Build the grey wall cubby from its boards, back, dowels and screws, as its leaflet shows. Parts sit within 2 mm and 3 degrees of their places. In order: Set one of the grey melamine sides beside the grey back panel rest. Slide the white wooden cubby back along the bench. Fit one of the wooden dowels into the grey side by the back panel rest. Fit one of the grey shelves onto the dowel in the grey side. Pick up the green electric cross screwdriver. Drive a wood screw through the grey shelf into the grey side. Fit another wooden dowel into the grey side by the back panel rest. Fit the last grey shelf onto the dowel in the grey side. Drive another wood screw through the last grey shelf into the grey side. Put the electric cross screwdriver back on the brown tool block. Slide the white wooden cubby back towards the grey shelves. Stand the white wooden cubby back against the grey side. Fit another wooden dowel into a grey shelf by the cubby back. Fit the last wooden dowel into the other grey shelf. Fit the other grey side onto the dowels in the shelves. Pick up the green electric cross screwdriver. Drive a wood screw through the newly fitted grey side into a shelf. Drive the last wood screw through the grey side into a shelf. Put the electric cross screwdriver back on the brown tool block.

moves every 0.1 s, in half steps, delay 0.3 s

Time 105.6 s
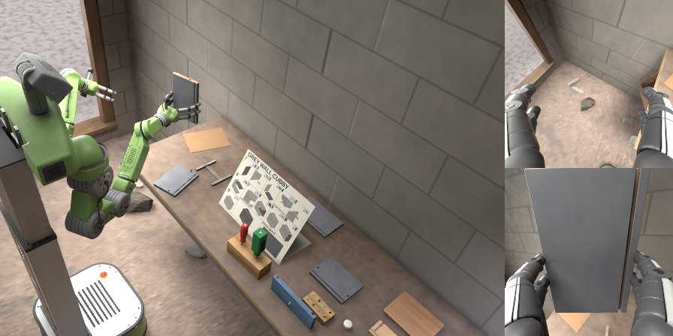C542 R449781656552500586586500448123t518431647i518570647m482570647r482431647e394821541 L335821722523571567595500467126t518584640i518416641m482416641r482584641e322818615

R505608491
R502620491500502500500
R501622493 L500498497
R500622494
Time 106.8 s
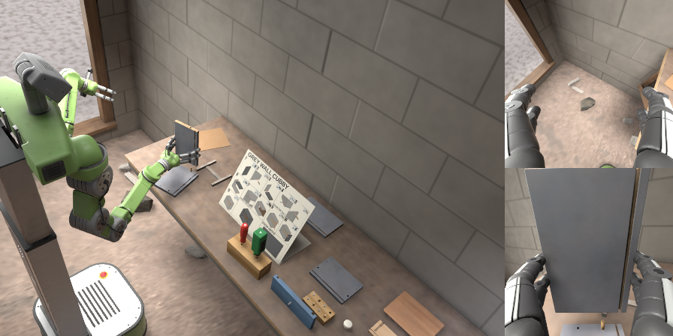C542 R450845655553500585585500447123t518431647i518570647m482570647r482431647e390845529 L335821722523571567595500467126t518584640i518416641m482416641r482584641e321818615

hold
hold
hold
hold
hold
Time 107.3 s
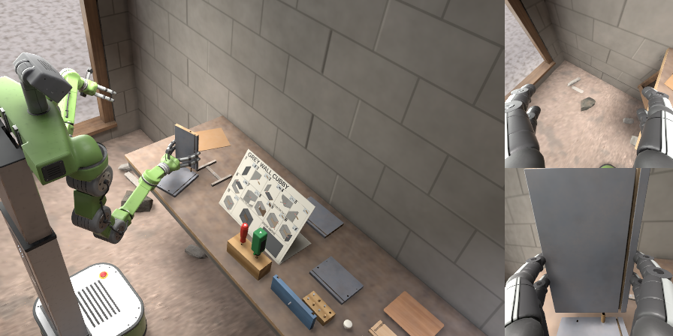C542 R450849655553500585585500447123t518431647i518570647m482570647r482431647e390847529 L335821722523571567595500467126t518584640i518416641m482416641r482584641e321818615

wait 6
R504506495503498500500
R504514493504494498500
R502518494
R501514496503498500500
R501512496
R500508497
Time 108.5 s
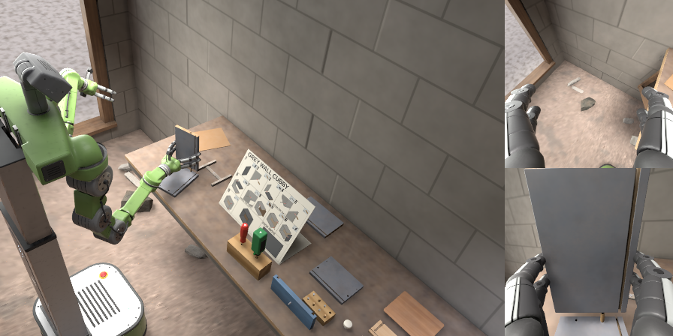C542 R450850654551499586586500449123t518431647i518570647m482570647r482431647e390848529 L335821722523571567595500467126t518584640i518416641m482416641r482584641e321818615

R500504497
hold
R500502497
hold
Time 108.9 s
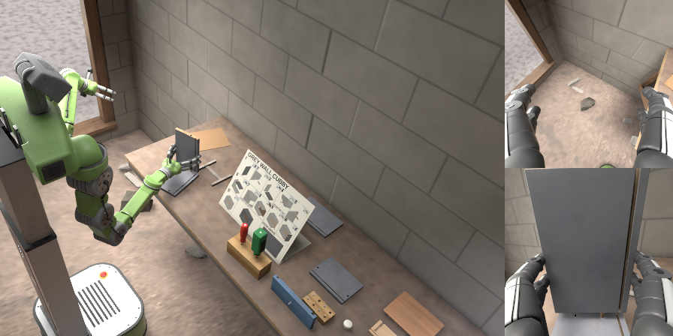C542 R450853654551498586586500449123t518431647i518570647m482570647r482431647e390849528 L335821722523571567595500467126t518584640i518416641m482416641r482584641e321818615

R500502497
R500506497
R500510497
R500514497
hold
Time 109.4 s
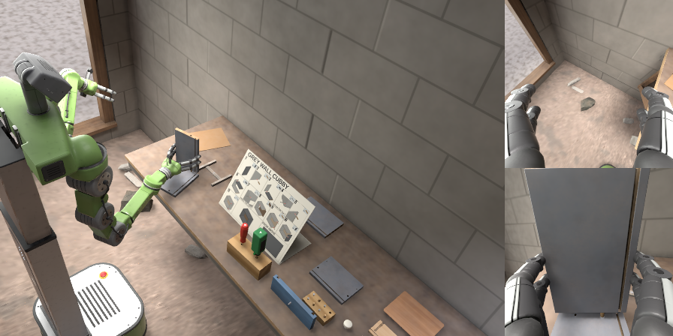C542 R450853654551498586586500449123t518431647i518570647m482570647r482431647e390850529 L335821722523571567595500467126t518584640i518416641m482416641r482584641e321818615

hold
R501510496
hold
hold
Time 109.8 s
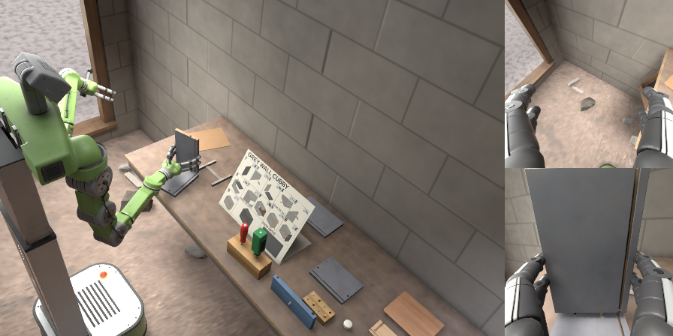C542 R450854654551498586586500449123t518431647i518570647m482570647r482431647e390850529 L335821722523571567595500467126t518584640i518416641m482416641r482584641e322818615

R500504497500500500500t500535503i500444501m500444501r500552500
R500498497t500512503i500481505m500481505r500518504
R501498498502500501500t500499500i500501500m500501500r500500501
Rt500499500i500501500m500501500r500499500
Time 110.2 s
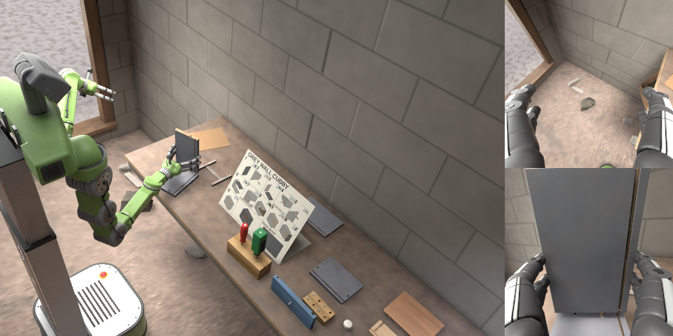C542 R450854654551498586586500449123t519431647i518570647m482570647r482431647e390851529 L335821722523571567595500467126t518584640i518416641m482416641r482584641e322818615

R500498497t500499500i500501500m500501500r500499500
Rt500499500i500501500m500501500r500499500
Rt500495499i500505498m500505498r500496499
Rt500488494i500511494m500511494r500489494
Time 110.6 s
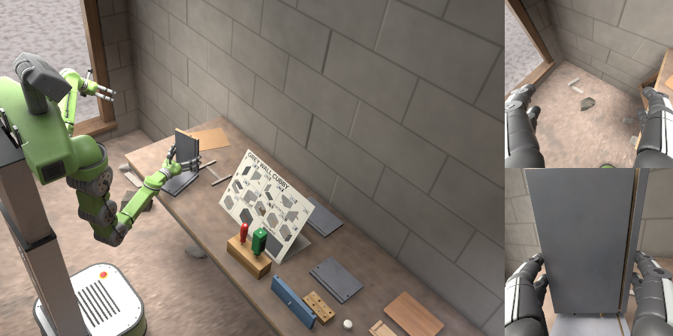C542 R450854654551497586586500449126t519428647i518573646m482573646r482428647e390851529 L335821722523571567595500467126t518584640i518416641m482416641r482584641e322818615

Rt500491495i500509495m500509495r500491495
Rt500495497i500505497m500505497r500494497
Rr500498499
hold
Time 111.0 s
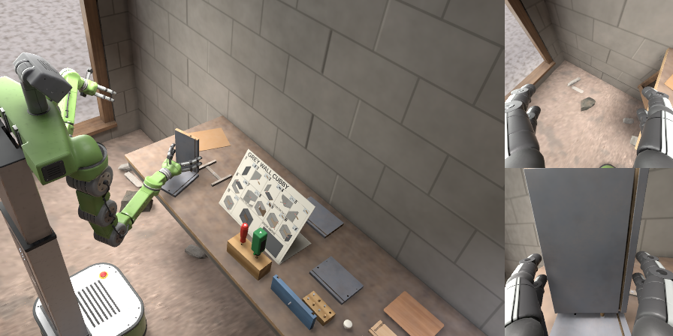C542 R450854654551497586586500449126t519420643i518580643m482580643r482421644e390851529 L335821722523571567595500467126t518584640i518416641m482416641r482584641e321818615

R500498497
R493498486t500511505i500494503m500495503r500507504
R483496467502500501500t500514505i500489505m500489505r500512505
R478488458506502505500i500489505m500489505r500512504
R486482470509504508500t500506501i500491503m500490503r500511502
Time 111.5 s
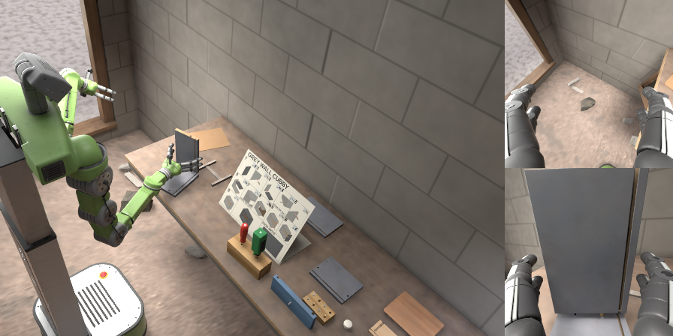C542 R450854654551497586586500449126t519417642i518582642m482583642r482418642e390851529 L335821722523571567595500467126t518584640i518416641m482416641r482584641e321818615

R495488488i500490501m500490501r500511500
R500496497502502501500i500488500m500487500r500512500
Rt500503500i500489500m500488500r500512500
Rt500508500i500489500m500489500r500512500
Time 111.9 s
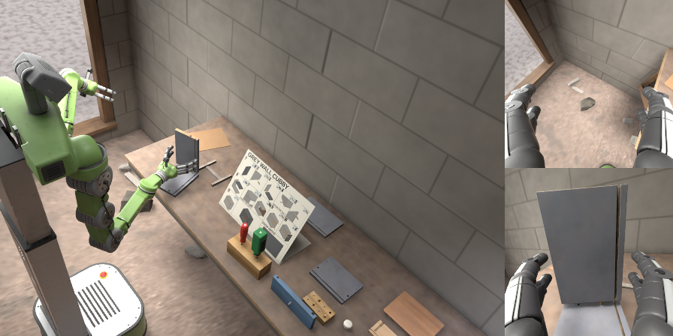C542 R447852647552496585585505448123t519431647i518570647m482570647r482432647e388851522 L335821722523571567595500467126t518584640i518416641m482416641r482584641e321818615

Rt500510500i500489500m500490500r500505500
Rt500510500i500496500m500495500r500505500
Rt500509500i500496500m500496500
Rt500505500i500499500m500499500r500501500
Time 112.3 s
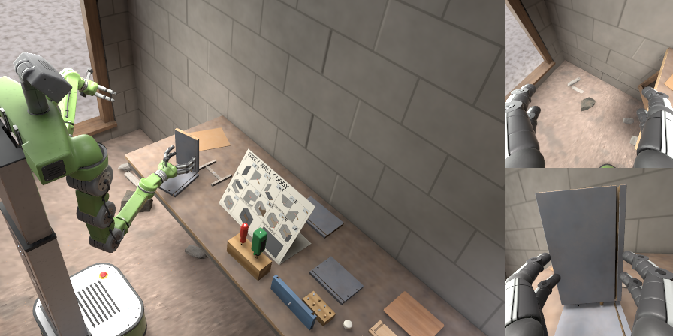C542 R447852648553496585585505447103t519437647i518556647m482556647r482447647e388852522 L335821722523571567595500467126t518584640i518416641m482416641r482584641e322818615

Rt500508500i500481499m500481499r500518499
Rt500497500i500500499m500499500r500501500
Rt500502500i500502500
R502492494497502503500
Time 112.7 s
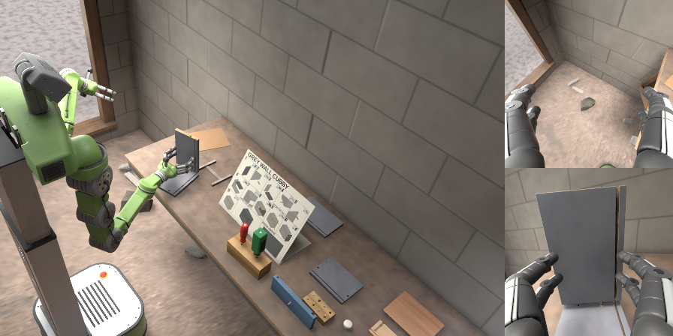C542 R447852648553496585585505447088t519447647i518551647m482551647r482450647e388852522 L335821722523571567595500467126t518584640i518416641m482416641r482584641e321818615

R499482492490502505500i500503500
R495476490486500507500
R492474491485500508500
R494474492484500510500
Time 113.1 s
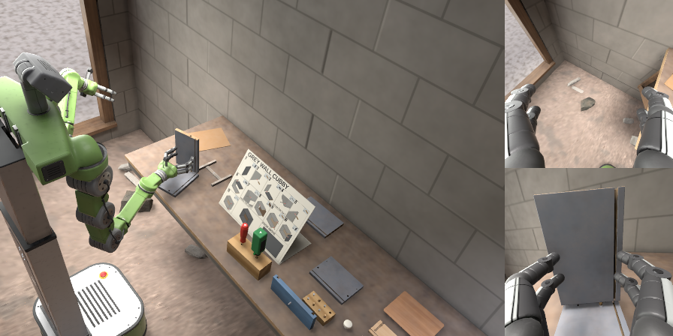C542 R448851647554499584584506447084t519450647i518550647m482549647r482451647e388851522 L335821722523571567595500467126t518584640i518416641m482416641r482584641e321818615

R493468489479498509500
R493444478462496504500
R486418467443492499500
R482402463430482490500
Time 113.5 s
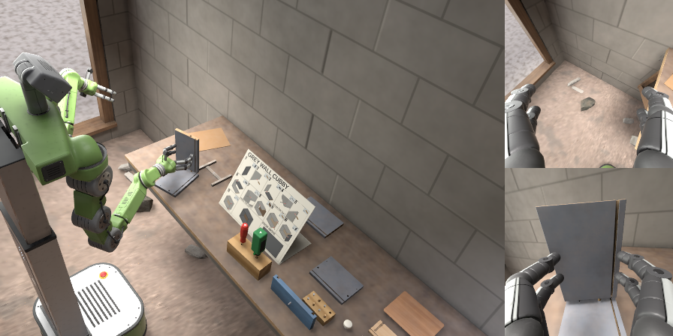C542 R446846646553512584584504446084t519450647i518550647m482550647r482451647e387850521 L335821722523571567595500467126t518584640i518416641m482416641r482584641e321818615

R486396464425474480500
R496406473431468476500
R506420487440464475500
R517444504451460477500
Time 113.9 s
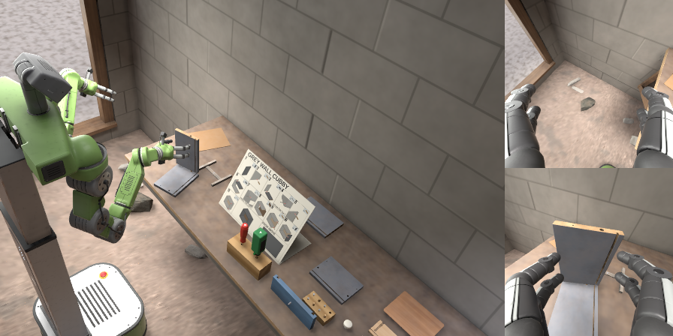C542 R443829639547544576588478458084t519450647i518550647m482550647r482451647e390845528 L335821722523571567595500467126t518584640i518416641m482416641r482584641e322818615

R526462519457456479500
R531480532456450484500
R534494540454448487500
R535504543448448493500
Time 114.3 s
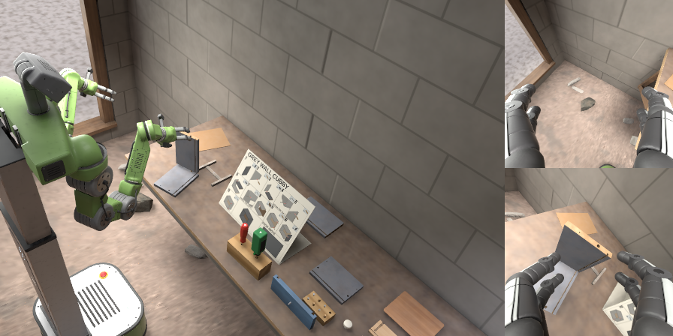C542 R445815638538566565587451499084t519450647i518550646m482550647r482451647e399833548 L335821722523571567595500467126t518584640i518416641m482416641r482584641e322818615

R532506540442452500500
R527506533441456507500
R519512524446466511500
R514516515451474514500
